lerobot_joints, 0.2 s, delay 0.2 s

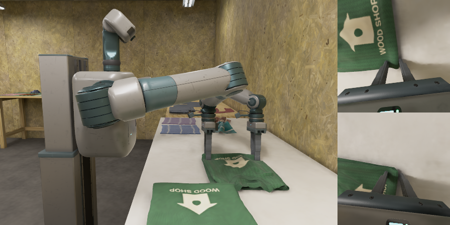R joints 102 -17 -108 87 -75 76 -81, 448 201 819, -1 -13 -99, 0 99 -13, 43. L joints 100 35 -113 88 104 -68 49, 673 199 818, 0 -12 -99, 0 99 -12, 39. Torso joints 600. Base. Camera 277 -908 1206, -1 99 -16, 100 1 0
{"right_j1.pos": 102.0, "right_j2.pos": -16.7, "right_j3.pos": -108.4, "right_j4.pos": 86.9, "right_j5.pos": -75.2, "right_j6.pos": 76.4, "right_j7.pos": -81.1, "right_grip.pos": 34, "left_j1.pos": 100.1, "left_j2.pos": 34.6, "left_j3.pos": -112.7, "left_j4.pos": 87.8, "left_j5.pos": 103.9, "left_j6.pos": -68.1, "left_j7.pos": 48.9, "left_grip.pos": 30, "t1.pos": 600.3, "forward.pos": 0.0, "left.pos": 0.0, "turn_left.pos": 0.0}

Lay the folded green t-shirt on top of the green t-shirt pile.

{"right_j1.pos": 102.2, "right_j2.pos": -15.6, "right_j3.pos": -108.5, "right_j4.pos": 88.3, "right_j5.pos": -75.3, "right_j6.pos": 76.2, "right_j7.pos": -80.9, "right_grip.pos": 17, "left_j1.pos": 100.0, "left_j2.pos": 33.9, "left_j3.pos": -112.4, "left_j4.pos": 87.8, "left_j5.pos": 104.0, "left_j6.pos": -68.1, "left_j7.pos": 49.6, "left_grip.pos": 17, "t1.pos": 600.0, "forward.pos": 0.0, "left.pos": 0.0, "turn_left.pos": 0.0}
